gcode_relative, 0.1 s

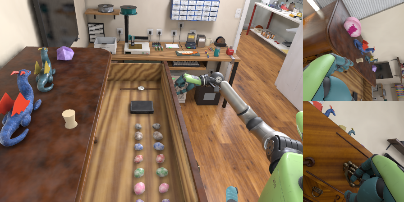R 523 -508 36, 67 24 -71, 66 24 71, 10, tips 15 29 124, 15 66 126, 6 42 73, -10 41 64, -21 39 59. L 386 280 332, 36 -92 13, -87 -29 39, 96, tips 15 12 123, 21 -106 124, 4 -106 125, -13 -107 122, -28 -104 102. Camera 410 468 635, 20 -80 -57, -96 -27 4

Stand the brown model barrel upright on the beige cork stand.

T1 G91 G1 X-3.3 Y-1.3 Z4.1 A0.0 B0.0 C0.0 S10.4
